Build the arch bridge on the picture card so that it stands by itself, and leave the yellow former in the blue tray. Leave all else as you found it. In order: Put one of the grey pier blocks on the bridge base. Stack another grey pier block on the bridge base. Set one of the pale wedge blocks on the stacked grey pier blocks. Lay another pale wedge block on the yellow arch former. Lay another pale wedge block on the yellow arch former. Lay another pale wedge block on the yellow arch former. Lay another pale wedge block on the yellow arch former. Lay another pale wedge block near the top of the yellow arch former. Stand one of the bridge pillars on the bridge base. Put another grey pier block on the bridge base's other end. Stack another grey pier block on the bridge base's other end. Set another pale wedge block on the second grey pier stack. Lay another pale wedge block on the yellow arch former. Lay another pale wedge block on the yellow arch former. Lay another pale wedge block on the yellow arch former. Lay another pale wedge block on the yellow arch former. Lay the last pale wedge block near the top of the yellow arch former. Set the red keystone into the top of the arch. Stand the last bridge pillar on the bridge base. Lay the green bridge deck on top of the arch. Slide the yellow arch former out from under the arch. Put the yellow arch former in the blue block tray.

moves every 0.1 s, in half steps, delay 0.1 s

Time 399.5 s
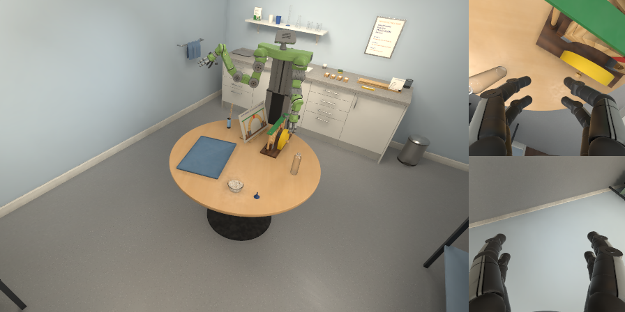C537 R434711900430571511452466419126t518426647i518574647m482574647r482426647e521730886 L627763694499600500502500600051t519534646i518467647m482467646r482533646e643719768

hold
hold
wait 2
L504500500
hold
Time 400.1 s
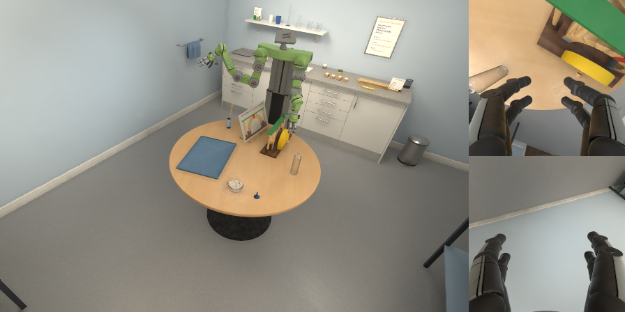C537 R434711900430571511452466419126t518426647i518574647m482574647r482426647e521730886 L627763694500600500502500600051t519534646i518467647m482467646r482533646e643719768

hold
hold
B500499501
B502494506
B504488512
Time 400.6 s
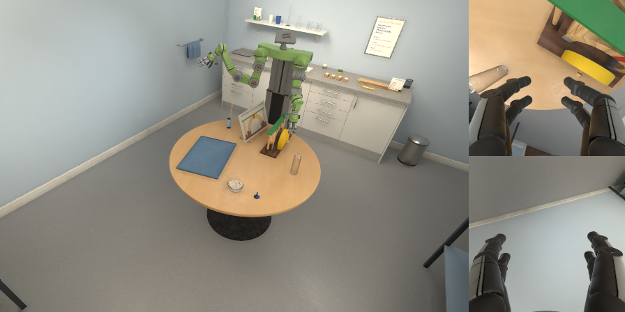C537 R434711900430571511452466419126t518426647i518574647m482574647r482426647e520730886 L628763694500600500502500600051t519534646i518467647m482467646r482533646e643719768

B506481519
B508475525
B511468531
L498498504 B513463536
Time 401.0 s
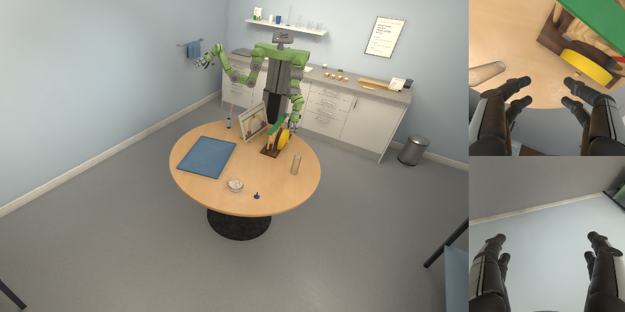C537 R424710889430571507457465416126t518426647i518574647m482574647r482426647e512730882 L630763696499600500495500600051t519534646i518467647m482467646r482533646e641719770

B514458542
B516453547
B518449552
B520446555
